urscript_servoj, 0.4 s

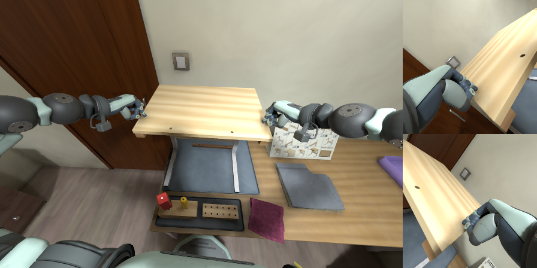R joints 154 64 50 125 37 -3 -44, 483 -173 517, 26 32 -91, 85 38 37, 0, tips 18 37 67, 15 41 105, 5 37 62, -8 34 56. L joints 163 78 44 123 45 -7 -54, 476 248 516, 29 -33 -90, -86 32 -40, 0, tips 17 -37 68, 15 -40 105, 5 -37 62, -8 -34 55. Torso joints 831. Base. Head 6 48. Camera 129 8 823, 67 6 -74, 10 -100 0
servoj([2.6910, 1.1239, 0.8646, 2.1815, 0.6486, -0.0512, -0.7688]) # right
rq_move(255) # right
set_thumb([0.018, 0.037, 0.067]) # right
set_index([0.015, 0.041, 0.105]) # right
set_middle([0.005, 0.037, 0.062]) # right
set_ring([-0.008, 0.034, 0.056]) # right
servoj([2.8452, 1.3619, 0.7714, 2.1482, 0.7784, -0.1307, -0.9484]) # left
rq_move(255) # left
set_thumb([0.017, -0.037, 0.068]) # left
set_index([0.015, -0.040, 0.105]) # left
set_middle([0.005, -0.037, 0.062]) # left
set_ring([-0.008, -0.034, 0.055]) # left
set_torso([0.831])
set_base([0.000, 0.000, 0.0000])
set_head([0.0968, 0.8346])

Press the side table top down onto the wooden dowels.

servoj([2.6572, 1.1235, 0.8468, 2.1882, 0.6229, -0.0229, -0.7865]) # right
set_thumb([0.017, 0.037, 0.067]) # right
set_index([0.015, 0.039, 0.104]) # right
servoj([2.7481, 1.3815, 0.8295, 2.1512, 0.7747, -0.1054, -0.9755]) # left
set_thumb([0.018, -0.037, 0.067]) # left
set_index([0.013, -0.042, 0.106]) # left
set_middle([0.005, -0.036, 0.062]) # left
set_ring([-0.008, -0.034, 0.056]) # left
set_torso([0.829])
set_base([0.000, 0.000, 0.0003])
